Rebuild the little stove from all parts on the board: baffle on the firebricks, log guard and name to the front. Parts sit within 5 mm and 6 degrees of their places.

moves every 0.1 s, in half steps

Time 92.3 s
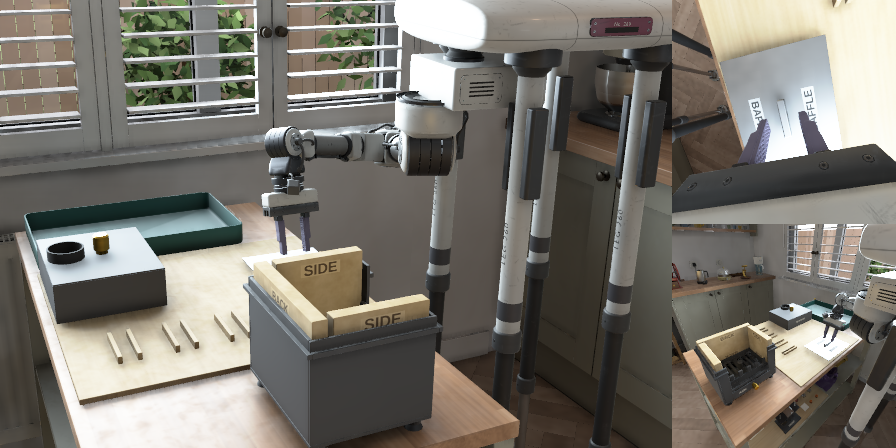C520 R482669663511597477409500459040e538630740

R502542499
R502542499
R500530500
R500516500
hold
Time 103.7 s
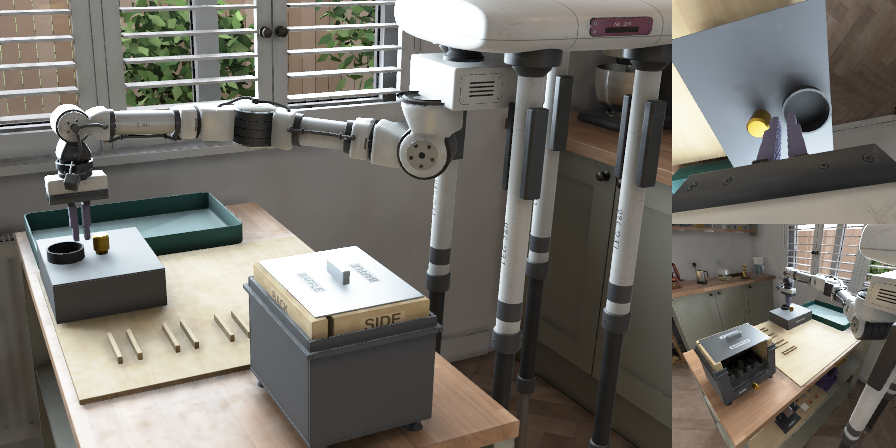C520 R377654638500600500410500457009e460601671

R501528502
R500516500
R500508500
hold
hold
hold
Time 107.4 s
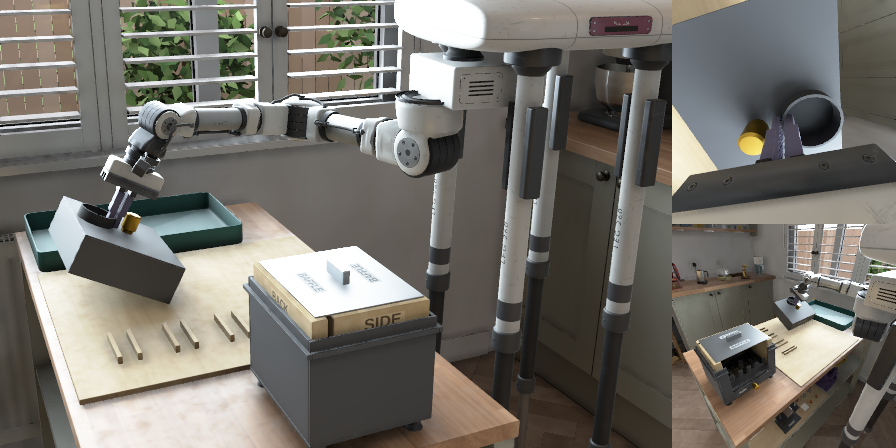C520 R390647644457588480420452463004e484608717

R526472512488500524500
R521472509491500519500
R512472505493500514500
R509472502
R504474501
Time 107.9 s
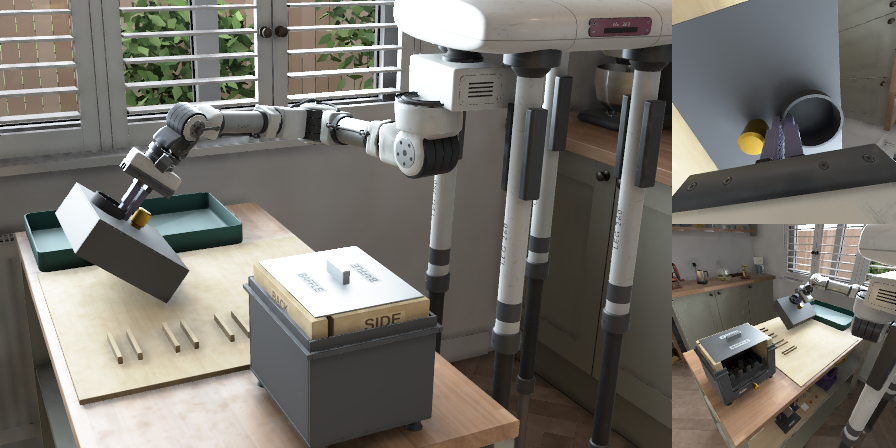C520 R395644646444578473429438467004e493611724

R504478501
hold
hold
R505484503
hold
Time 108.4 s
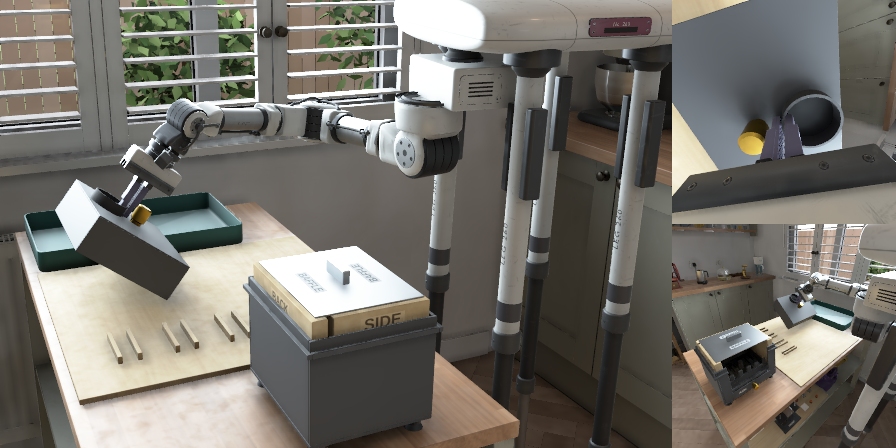C520 R395642646444578473429438467004e493611724

R504484501
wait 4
R505486503
R507484502
hold
R504486501
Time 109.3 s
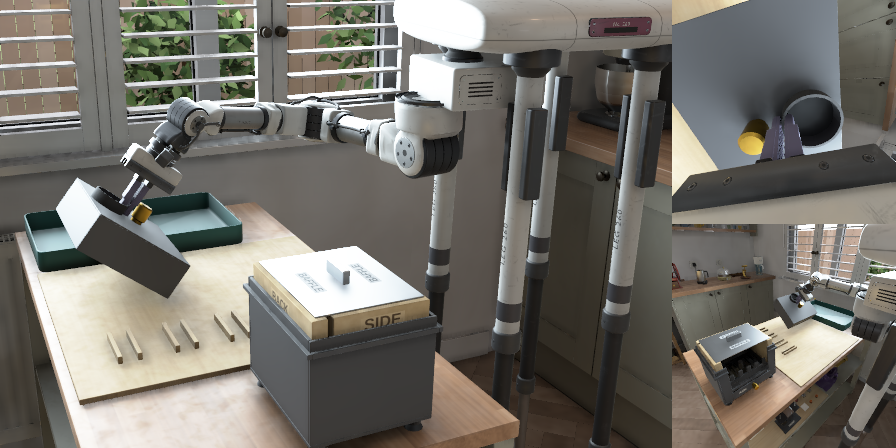C520 R395641646444578473429438467004e493610724

hold
hold
R504484501
R504476501
R508466500
R513458495499500504500
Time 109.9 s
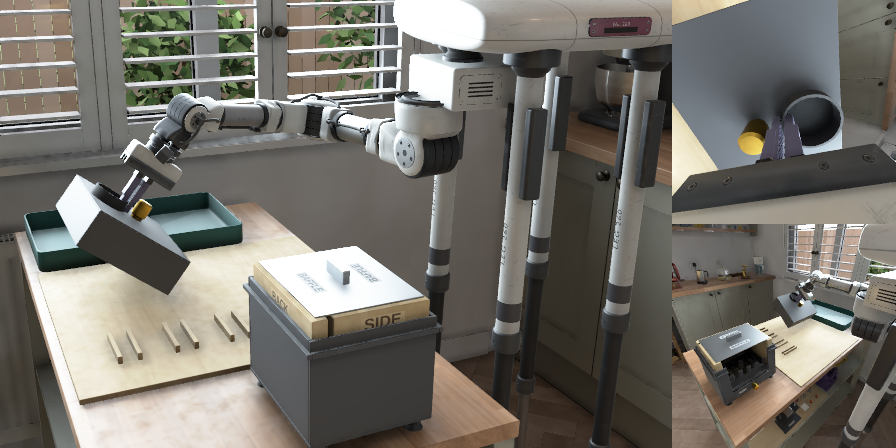C520 R396639646444578473429438467004e493609724

R523450486
R532446479
R544442470
R554440463
R563436457499498502500
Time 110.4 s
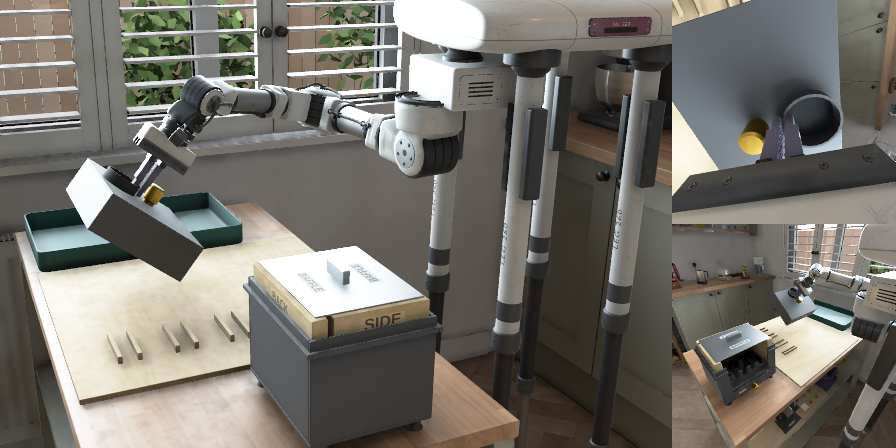C520 R405628639443578474429437467004e493603724

R566434454
R568434451
R570436451
R570438451
R570436451
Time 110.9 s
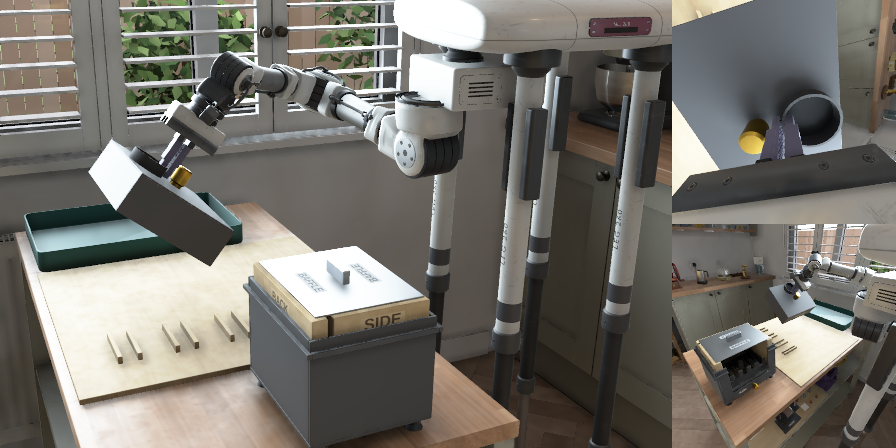C520 R422615627443578474429438467004e493592723

R570436451
R570436451
R569438449
R569438449
R570440451
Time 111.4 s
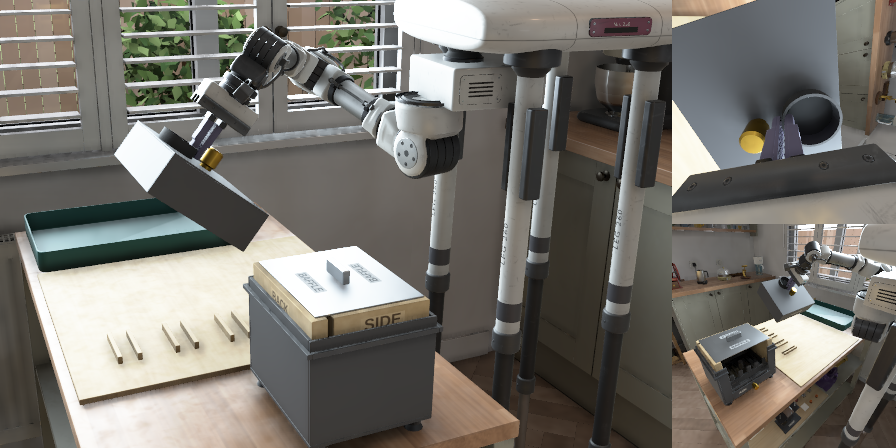C520 R439602614443578474429438467004e490580716

R570440451
R571444448e481462459
R573446446e464480449
R573450446e458486443
R573450446e454488434
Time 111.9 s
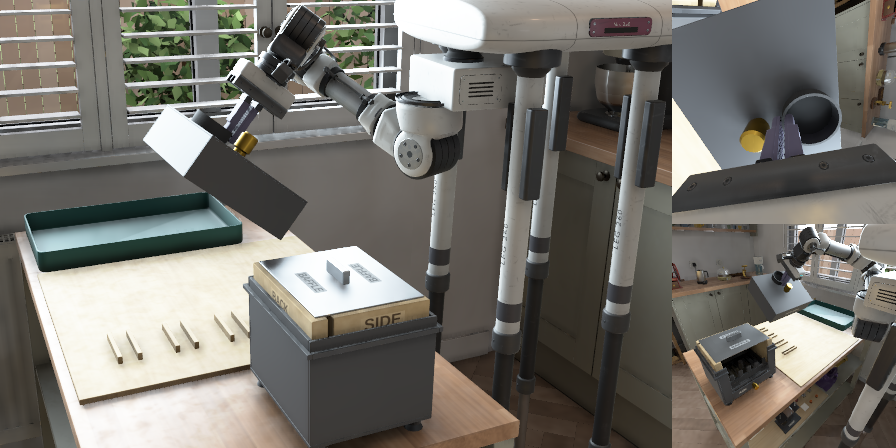C520 R457591601443578474430437467004e484572705

R575454445e466474432
R576458443e482456432
R576462443e483458428
R578466442e476468417
R580472442e487462419
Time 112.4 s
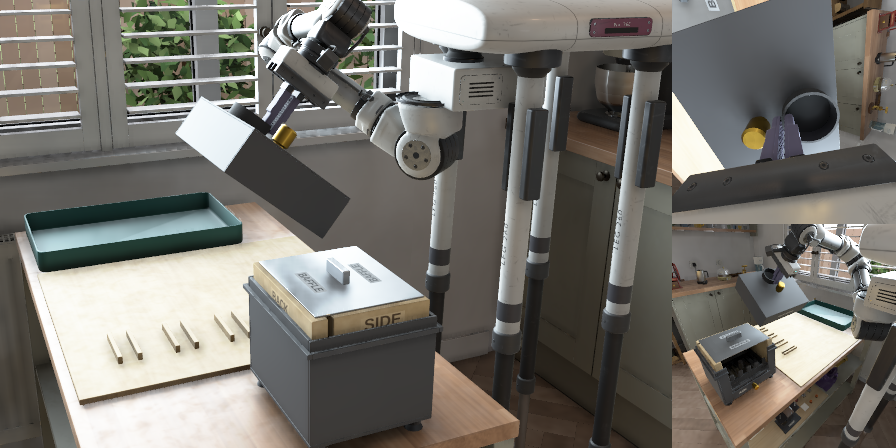C520 R473585588443578474429437467004e477564685

R579476440e491462409
R579478440e492468405
R579484440e498468405
R577492440498500501500e498480399
R569516440e502486404
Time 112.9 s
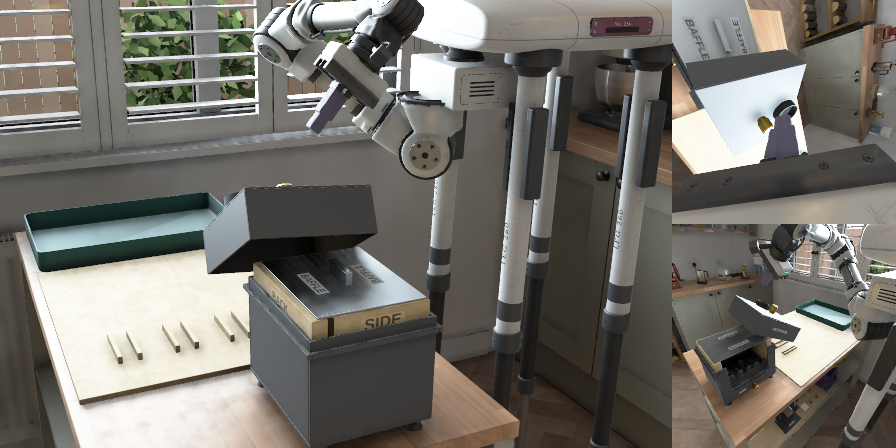C520 R495581571442577473430436468000e476555661

R539518461
hold
R501500502
hold
hold
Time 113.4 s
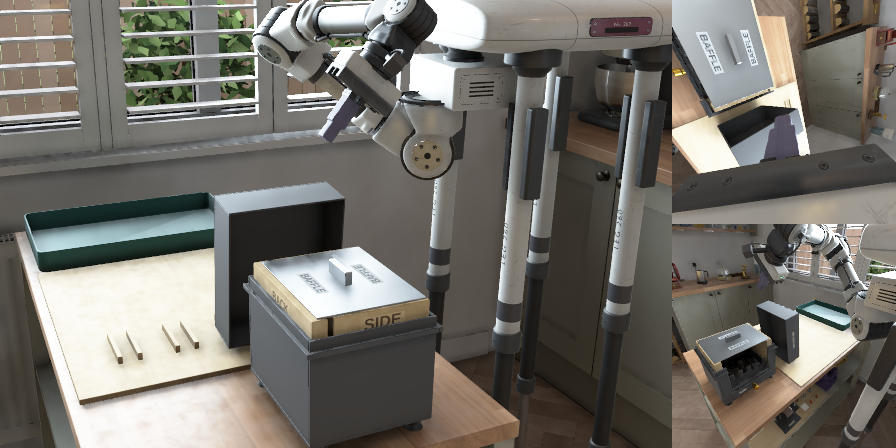C520 R498583568443577473430437468000e476554653

hold
hold
hold
hold
hold
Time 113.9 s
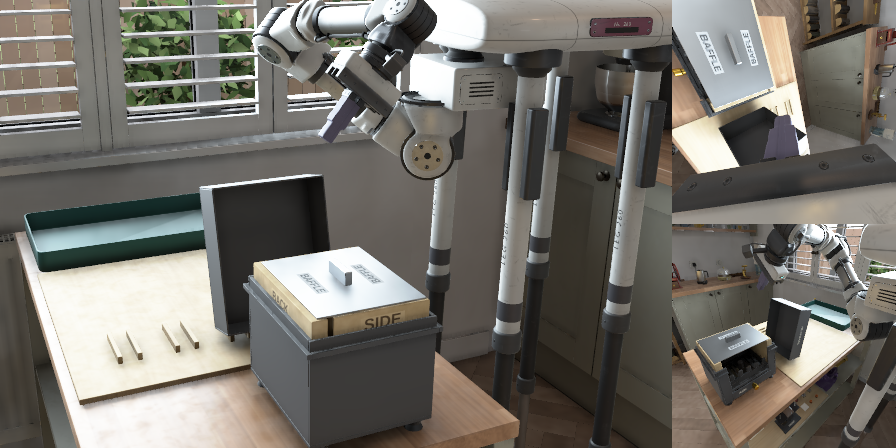C520 R498584568443577473430437468000e476554653

hold
hold
hold
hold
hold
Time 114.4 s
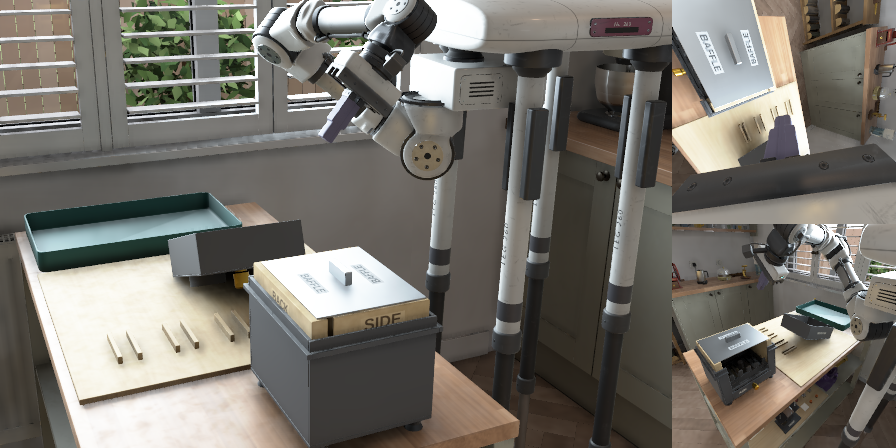C520 R498584568443577473430437468000e476554653

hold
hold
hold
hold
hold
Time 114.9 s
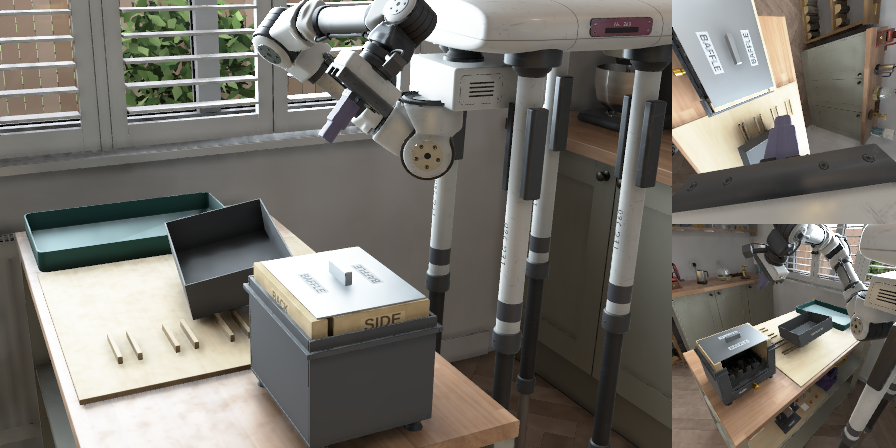C520 R498583568443577473430437468000e476554653

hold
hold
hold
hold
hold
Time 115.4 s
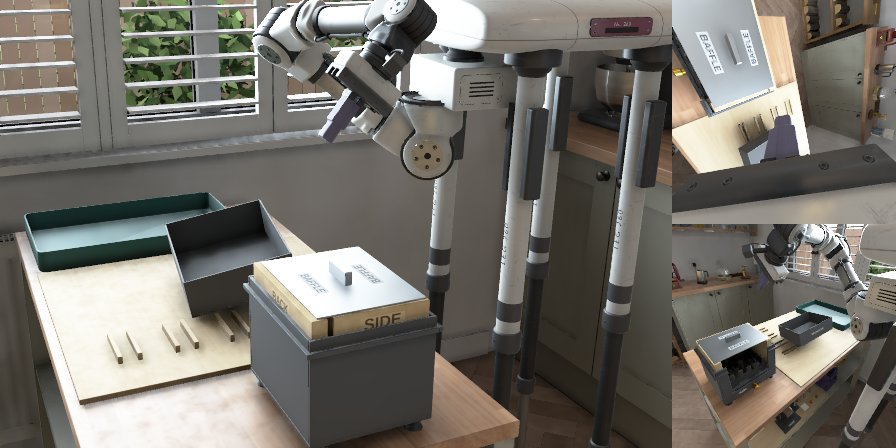C520 R498583568443577473430437468000e476554653

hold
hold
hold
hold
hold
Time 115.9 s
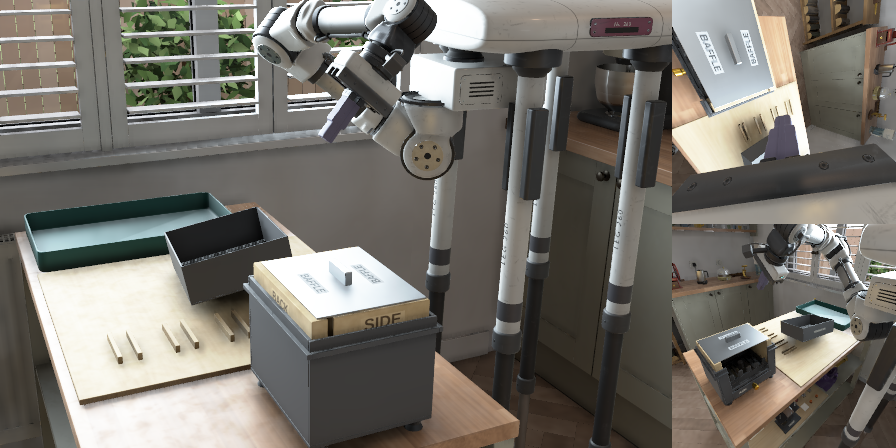C520 R498583568443577473430437468000e476554653

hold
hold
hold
R502508491e495508487
R503520481501500498540e489516474
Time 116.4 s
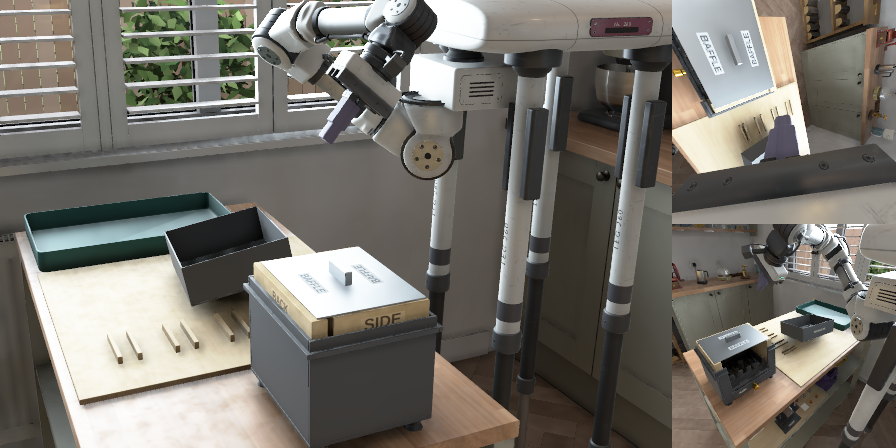C520 R498584567443577473430437468000e476555653

R504540462501498487500e484526461
R507556447502498477500e478534456
R512572435504496462500
R515578430505494449500
R516578428505492441500
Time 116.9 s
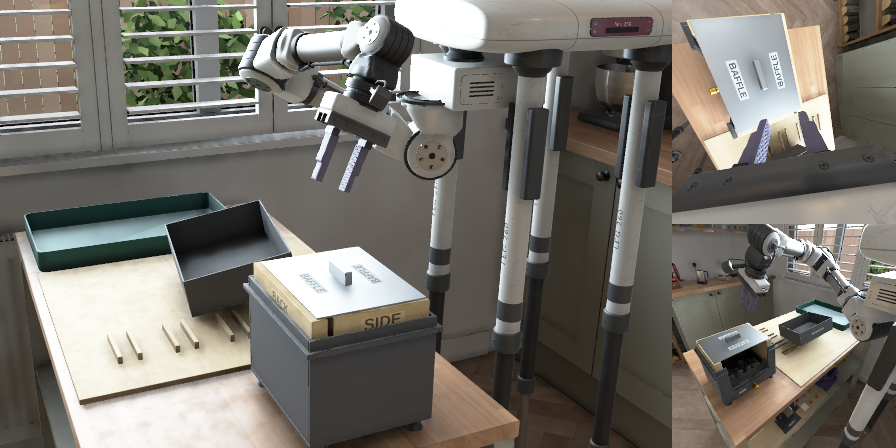C520 R501600552469592474415461463040e470565641

R517574431505492439500
R518572433504492443500
R515570440502494452500
R511560454502496468500
R507546471502498483500
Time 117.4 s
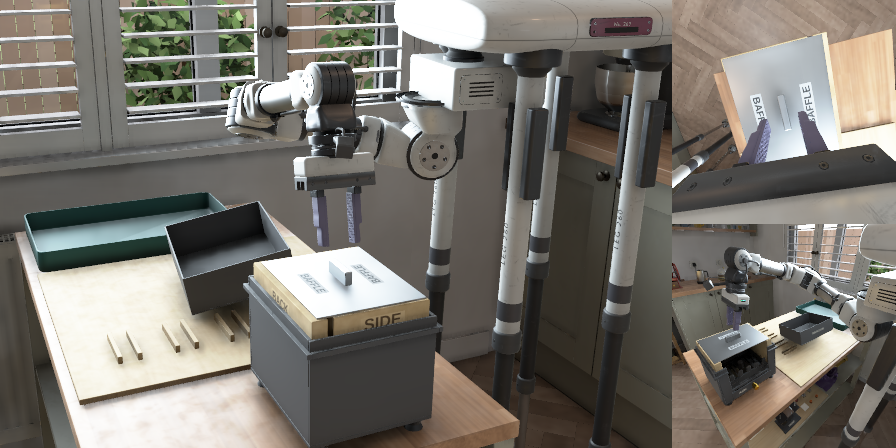C520 R504616538508597477409497458040e464586631

R503526487
hold
R500502500498500501500
hold
hold
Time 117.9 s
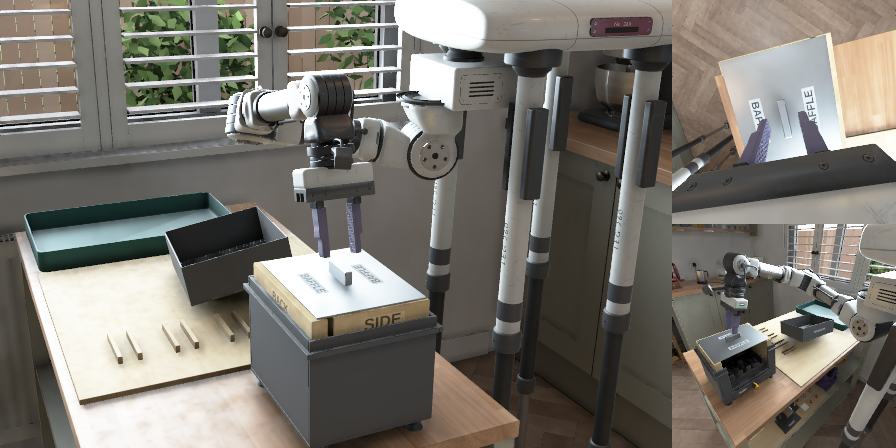C520 R505620536510597477409500458040e464589630

hold
hold
hold
hold
R498502501
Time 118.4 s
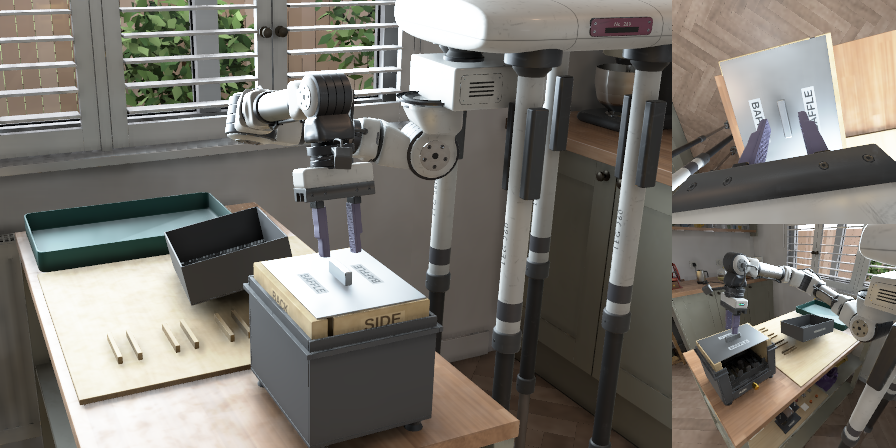C520 R505620537510597477409500458040e464589630

R496502501
hold
hold
hold
hold
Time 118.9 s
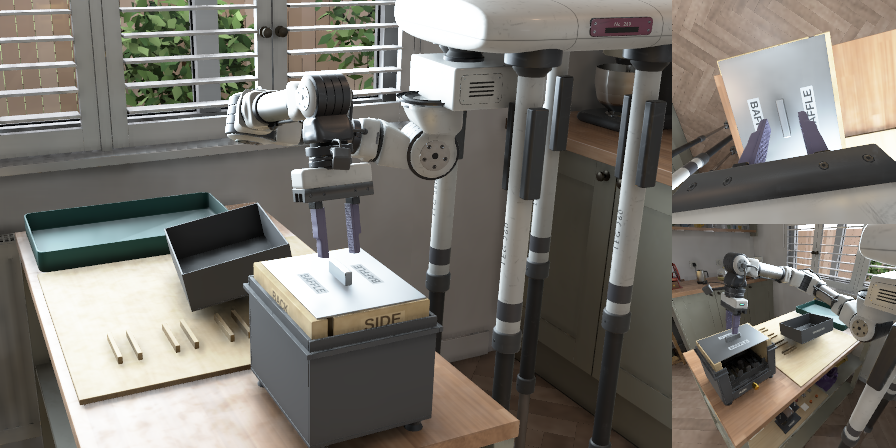C520 R504620537510597477409500458040e463589630

hold
hold
hold
hold
hold
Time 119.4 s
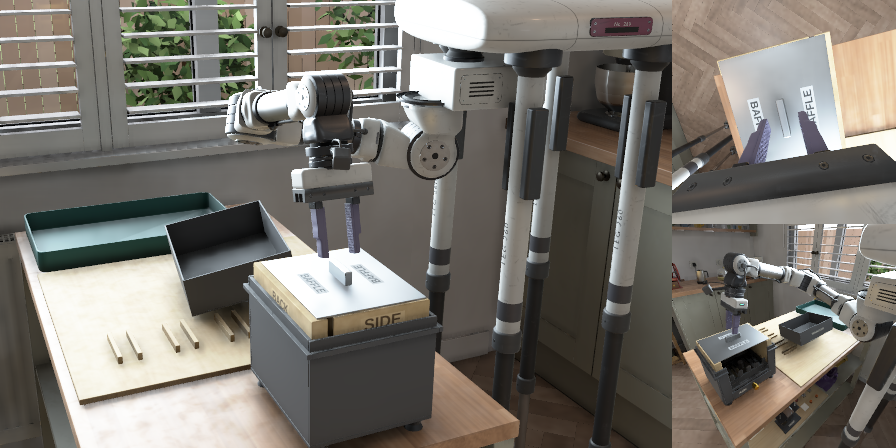C520 R504620537510597477409500458040e464589630

R502516499
R501530498
R501542498e494526502
R500542500e494528502
R501530502
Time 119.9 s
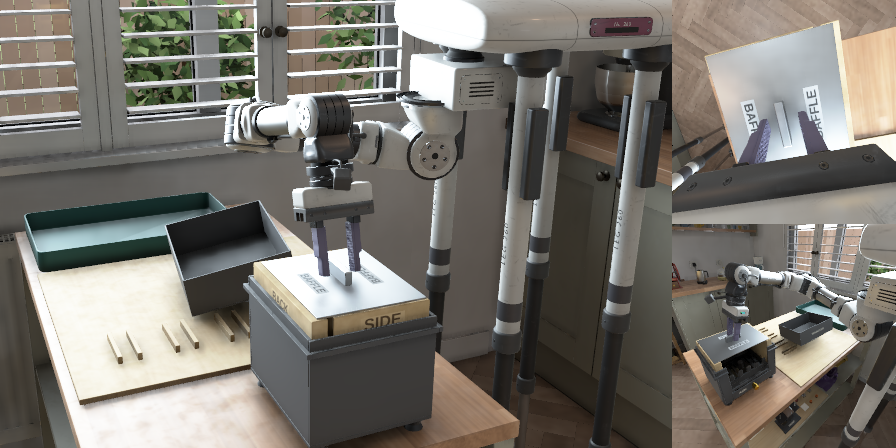C520 R505628536511597477409500458040e463593630

R500514500
hold
hold
R500502500500502500460
hold
R500502500500500500500
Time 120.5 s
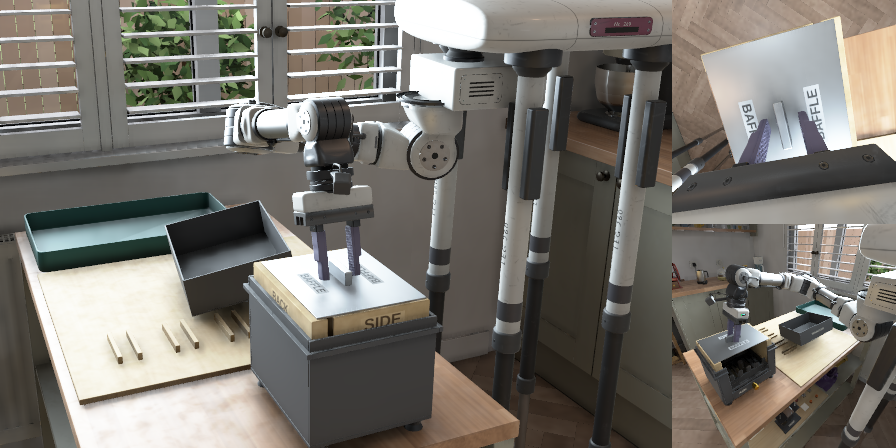C520 R505629537510597477409500459035e462594630

hold
hold
hold
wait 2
R498496499
R498492499
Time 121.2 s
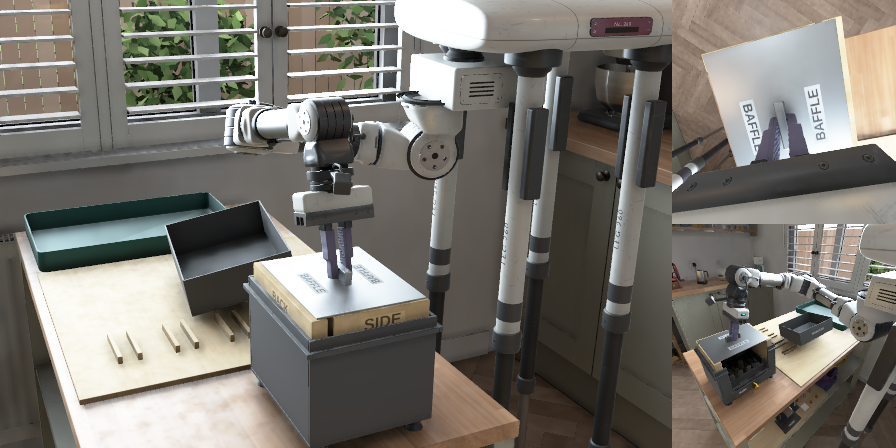C520 R504629536511597477409500458011e462594630

R496490501
R495488505
R495492505
R497500505
R501506502
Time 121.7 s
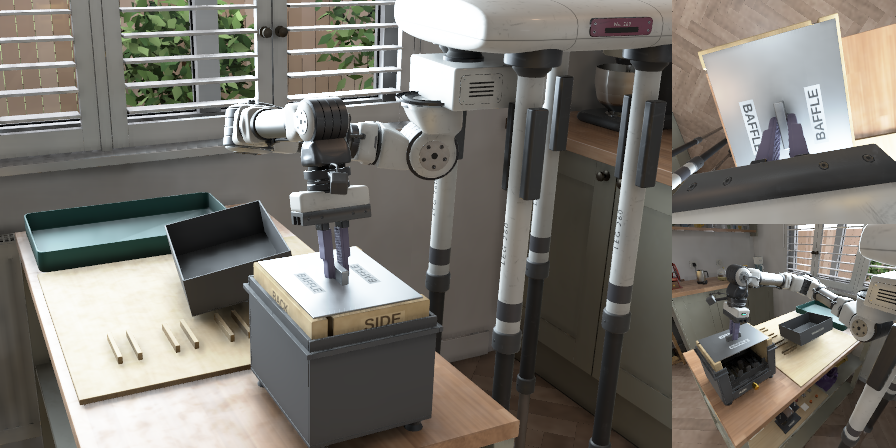C520 R503629537511597477409500458011e462594631

R501506502
hold
R501508502
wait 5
R501506502500500500514
R501504502
hold
R501502502
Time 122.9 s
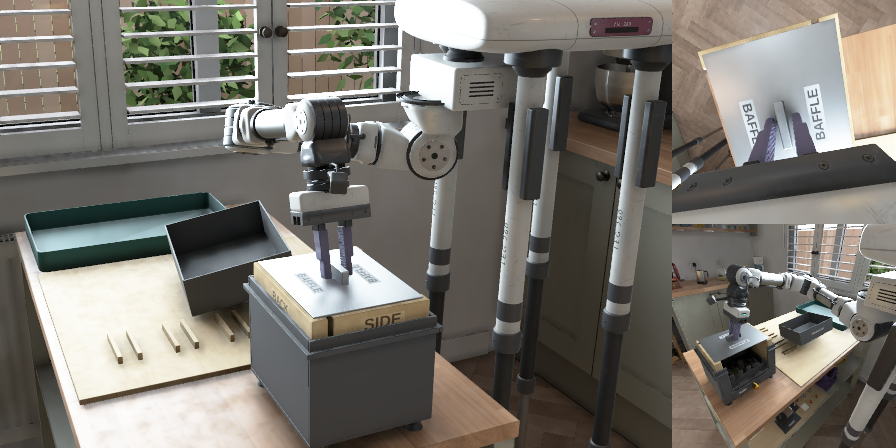C520 R503629537511597477409500458023e462594631

R500500500
R500498500
hold
hold
hold
R500486500500500500504
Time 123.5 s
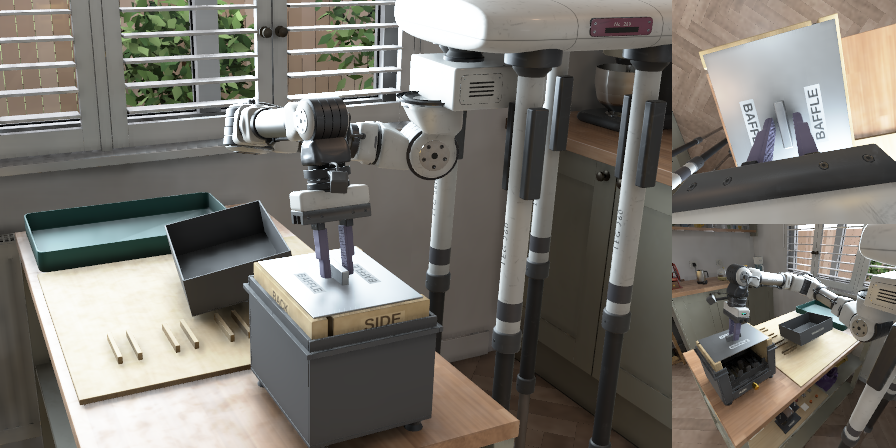C520 R503628537511597477409500458025e462594631

R501474502
R498464507500504500500
R492466517501512502500
R479470537502530501500
R467476556502546501500
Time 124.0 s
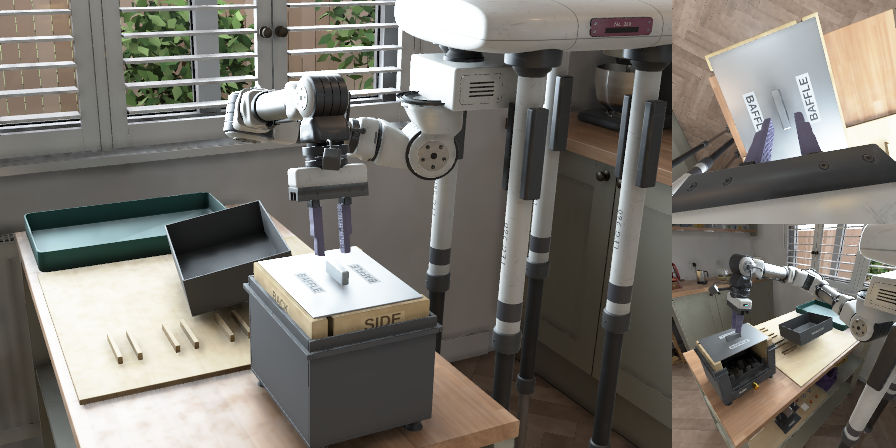C520 R502621541508597476406499467029e462589634

R453486574505560503500
R447496580505566503500
R441504582507570502500
R436512581509570502500e503482576
R432518580511570501500
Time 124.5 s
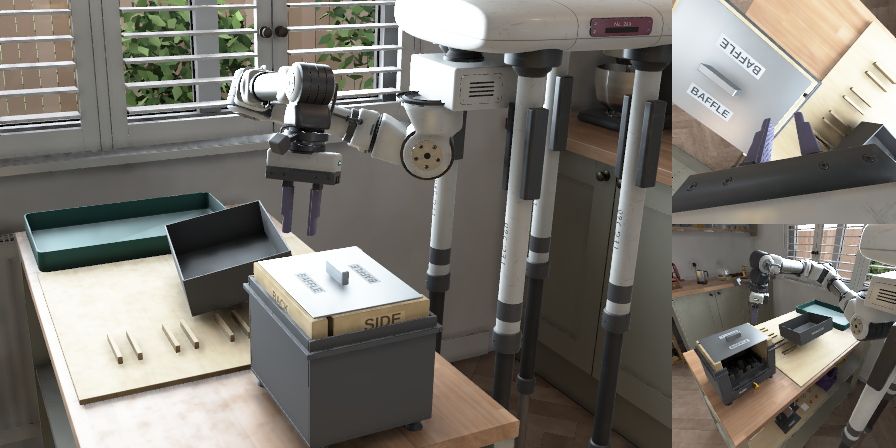C520 R487621562492598482404497529029e462582655

R431522576511570501500
R431524576510570499500
R433526576510570497500
R433526576512570497500
R433524576511570495500
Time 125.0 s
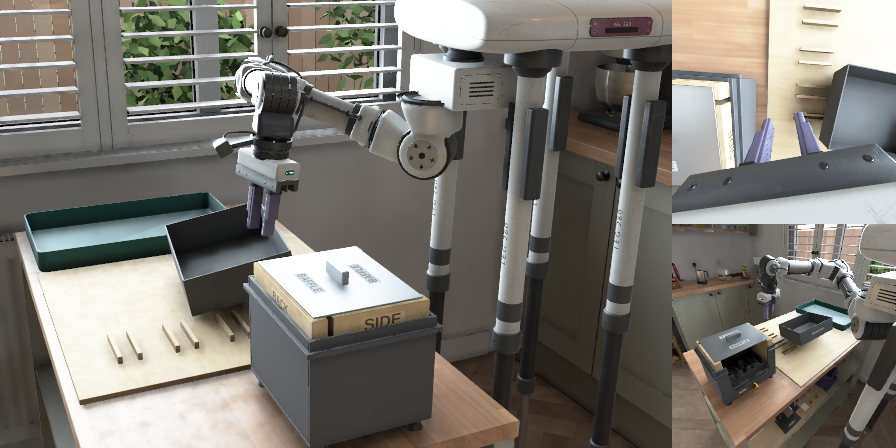C520 R469627581487599498438493578029e465579670

R435524575511570495500
R437524576509570494500e511506549
R439524576509570494500
R439526576506570492500
R439524574506570490500
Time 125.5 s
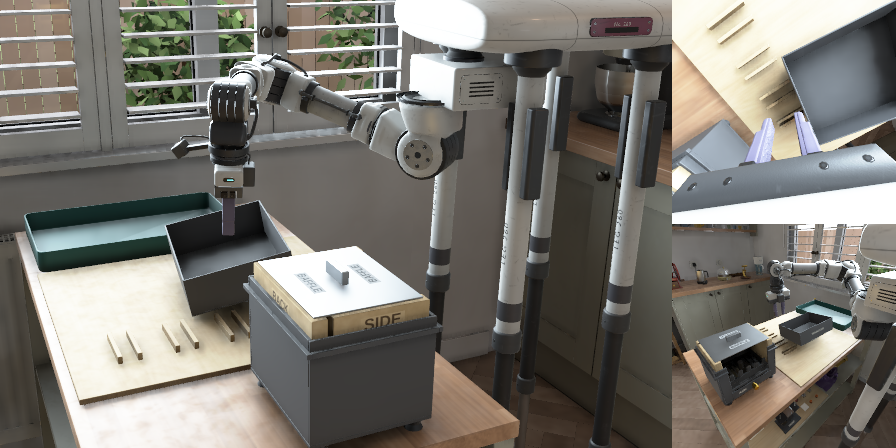C520 R454633600496599511495489599029e468580682

R438524572504570491500
R438526572504570491500
R440528572503568489500
R440528570501568489500
R437530568500570492500
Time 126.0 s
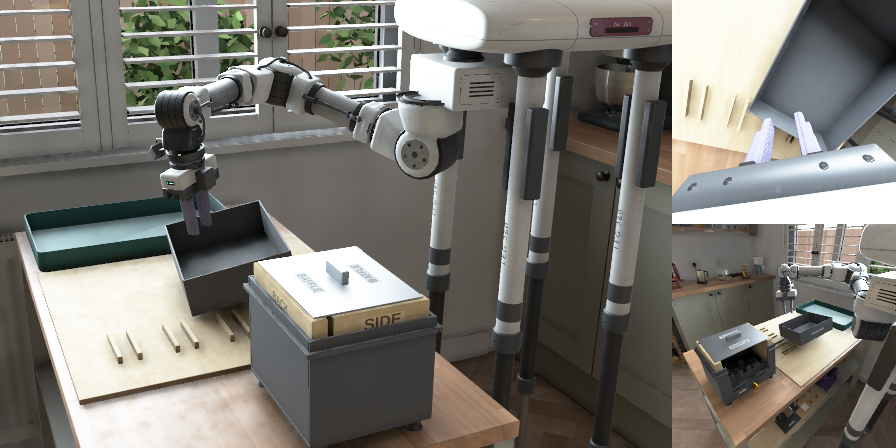C520 R440639617512599511546485587029e471583692

R437530566498570492500
R437530566498568492500
R438530564497566495500
R443530560497562497500
R455528549497550497500
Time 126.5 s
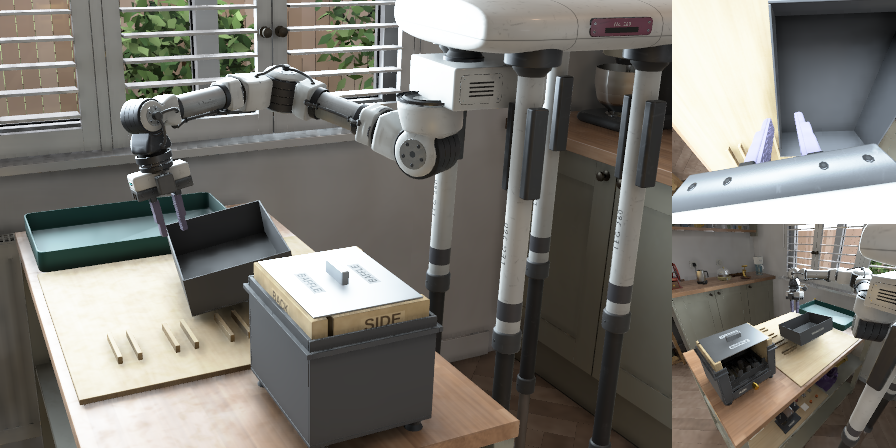C520 R423647634521598497589482543029e474588700

R469526533499534498500
R484516517500518500500
R493508506
hold
hold
hold
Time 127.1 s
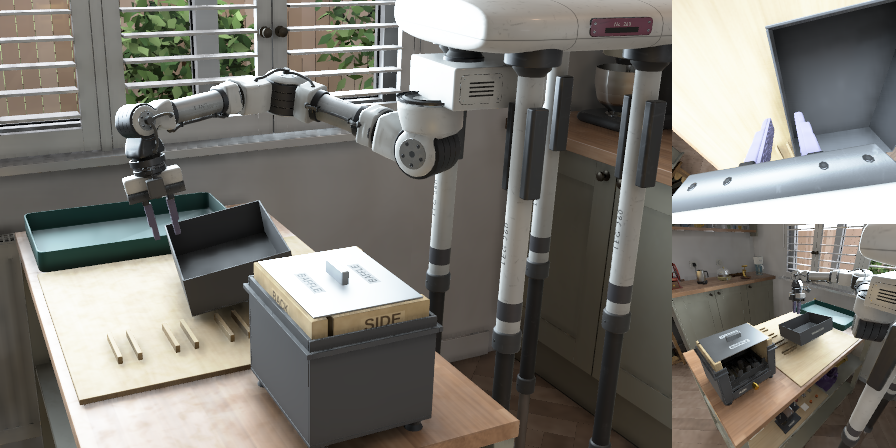C520 R420650637521598495593482532029e475590702

hold
hold
R506508492507500502500
R510516485516500504500e489498482
R517528477524498506500
R519536476527498507500
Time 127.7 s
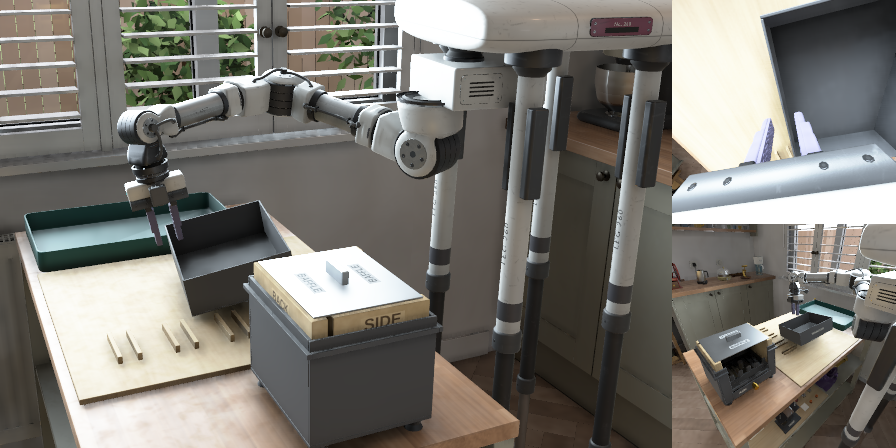C520 R422653635518598504593481531029e473589699

R517550485520500505500
R514560498509500504500
R510568508
R511566510500500500500
R508552508
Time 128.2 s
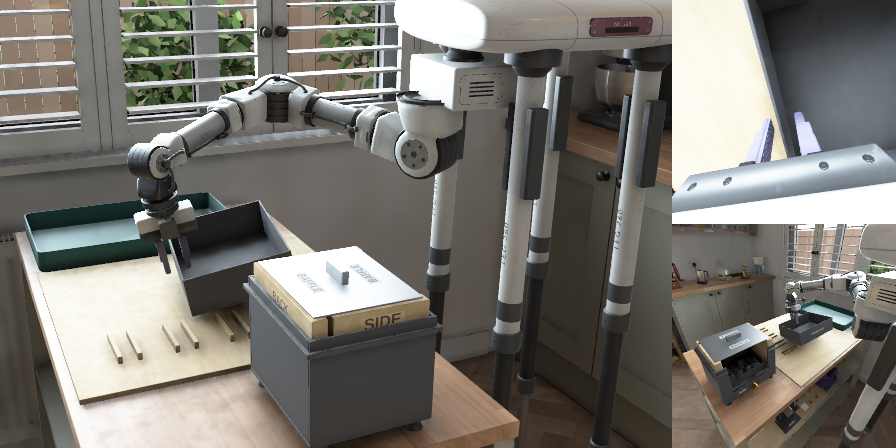C520 R425668634516598513594481530029e471593697

R505538505
R503520503
R502510501
R500502500
hold
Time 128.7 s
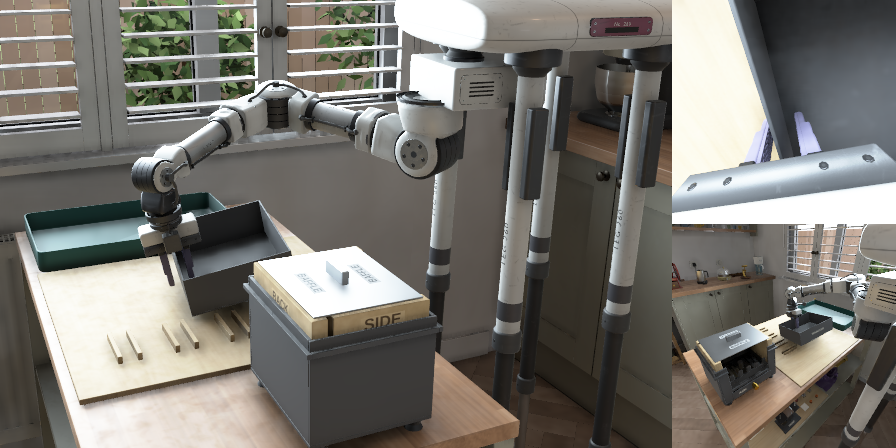C520 R426674635516598513594481530029e471595697

R500500500500500500470
R500500500
hold
hold
hold
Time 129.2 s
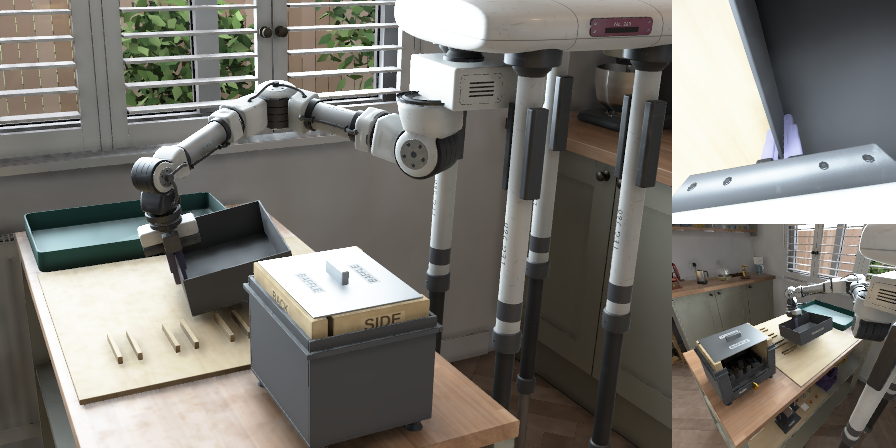C520 R426674635516598513594481530002e471595697

hold
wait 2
R501496502499500502500
R502494501497500505500
R503488503492500510500
R505484503487498514500
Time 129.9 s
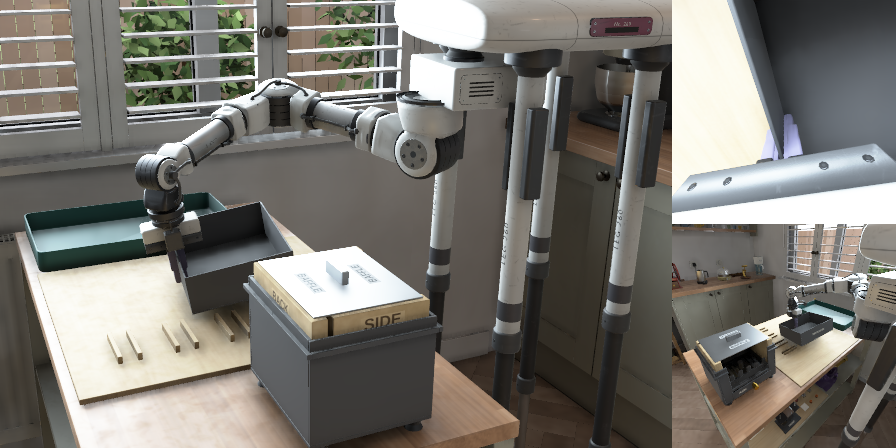C520 R427672635512599510594486530002e472595700

R510480499484490517500
R514482490484480517500
R517488479490470511500
R519496470497464503500
R522500467502460499500
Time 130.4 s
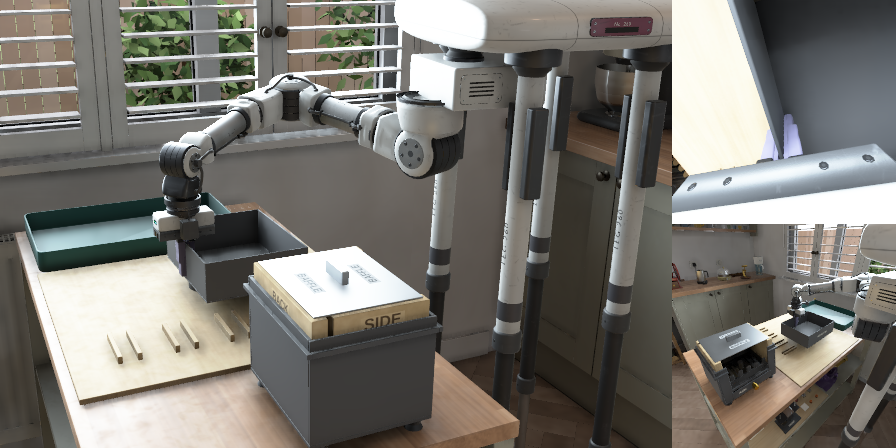C520 R430669631500600499588500548003e477593707

R524500467500458500500
R525500471500458500500
R528500472502458499500
R528500474502458501500
R531500475500456500500
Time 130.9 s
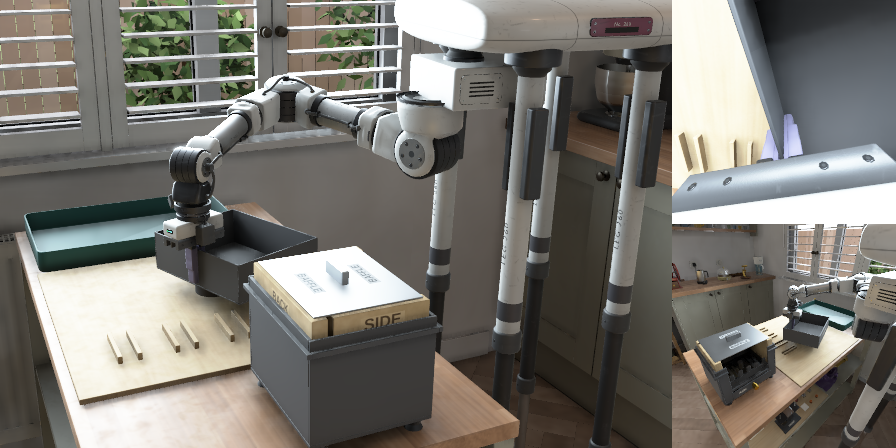C520 R437669623501600500565500576002e475594704

R532500479500456500500
R532500481501456502500
R535500483501456502500
R535500485500458500500e498508499
R536500486500458500500
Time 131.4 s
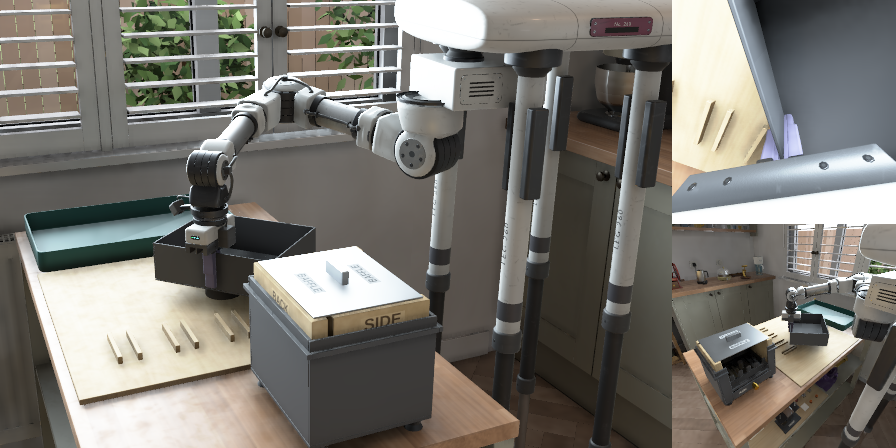C520 R445669619501600500533500594003e474594703

R537500490500458500500
R539500492500460500500
R538500494500462500500
R534500497500468500500
R529500499500474500500
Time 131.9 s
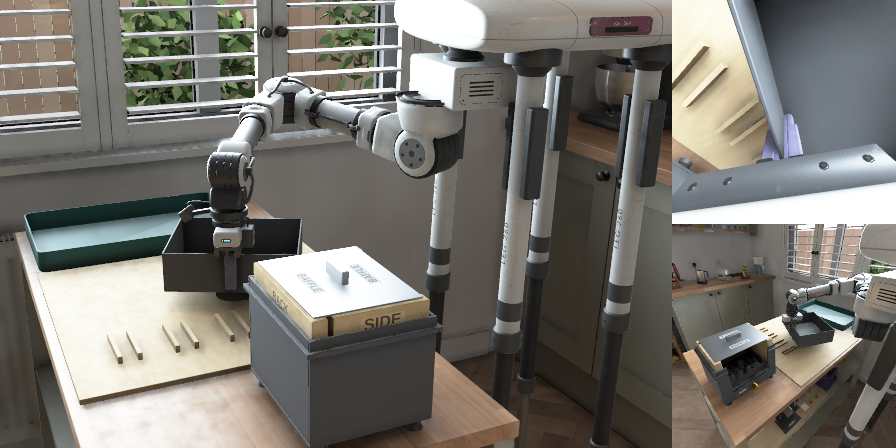C520 R454669617500600500498500600003e475594704

R521500501500482500500
R515500500499488498500
R509500502
R504500501500500500500
hold
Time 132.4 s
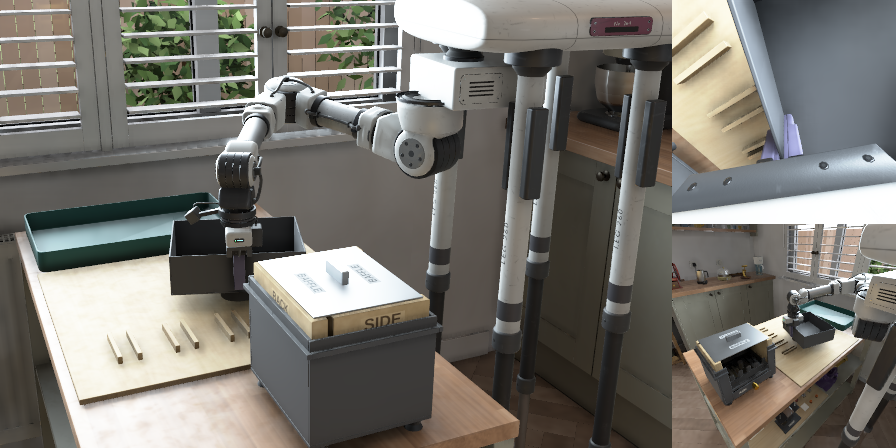C520 R458669617500600500486500599002e475594704

R502500501
hold
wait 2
R501496502498502499500
R501492504493502498500
R500484508487502497500
